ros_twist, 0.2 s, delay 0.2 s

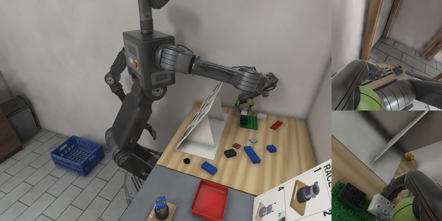R 475 -278 839, 10 2 -100, -67 74 -5, 26, tips 15 25 124, 24 65 126, 6 66 125, -10 42 56, -22 42 51. L -8 112 556, -35 -70 -63, -94 27 21, 96, tips 15 12 123, 21 -106 124, 4 -106 125, -12 -107 122, -28 -104 102. Base. Camera -365 -948 1464, 37 76 -53, 89 -46 -4

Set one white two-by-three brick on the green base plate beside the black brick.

right_twist: {linear: {x: 0.000, y: -0.002, z: -0.001}, angular: {x: 0.00, y: 0.00, z: 0.00}}
right_gripper: {position: 0.011}
right_thumb: {thumb_x: 0.000, thumb_y: 0.000, thumb_z: 0.000}
right_index: {index_x: 0.000, index_y: 0.000, index_z: 0.000}
right_middle: {middle_x: 0.000, middle_y: 0.000, middle_z: 0.000}
right_ring: {ring_x: 0.000, ring_y: 0.000, ring_z: 0.000}
right_little: {little_x: 0.000, little_y: 0.000, little_z: 0.000}
left_twist: {linear: {x: 0.000, y: 0.000, z: 0.000}, angular: {x: 0.00, y: 0.00, z: 0.00}}
left_gripper: {position: 0.096}
left_thumb: {thumb_x: 0.000, thumb_y: 0.000, thumb_z: 0.000}
left_index: {index_x: 0.000, index_y: 0.000, index_z: 0.000}
left_middle: {middle_x: 0.000, middle_y: 0.000, middle_z: 0.000}
left_ring: {ring_x: 0.000, ring_y: 0.000, ring_z: 0.000}
left_little: {little_x: 0.000, little_y: 0.000, little_z: 0.000}
cmd_vel: {linear: {x: 0.000, y: 0.000}, angular: {z: 0.00}}
